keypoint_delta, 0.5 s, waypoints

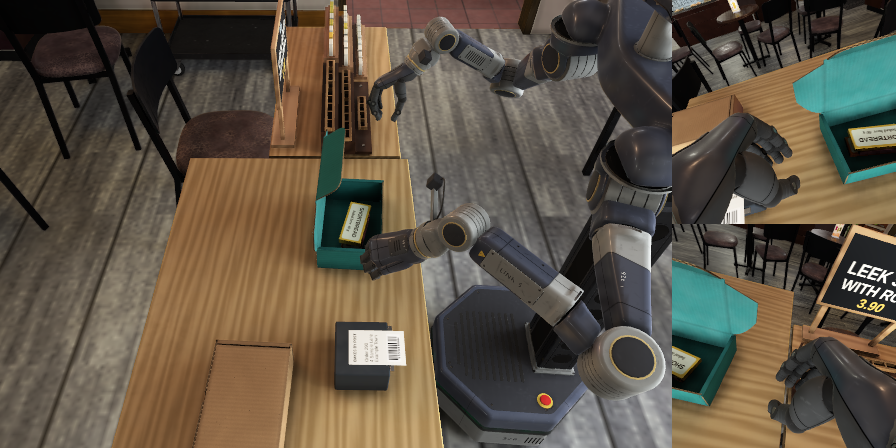R 133 856 1101, -5 92 -38, -97 4 22, 24, tips 15 27 124, 21 66 125, 4 66 126, -13 67 122, -28 69 109. L 102 855 642, 1 93 37, 100 -4 7, 23, tips 15 -28 125, 21 -66 126, 4 -66 126, -12 -67 122, -27 -69 109. Base. Camera 1843, 0 76 65, 100 0 0

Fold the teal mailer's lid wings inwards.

R385512490447476455447472482t500500500i500500500m500500500r500500500l500500500 L392512495445476549459472529t500500500i500500500m500500500r500500500l500500500 B500500500
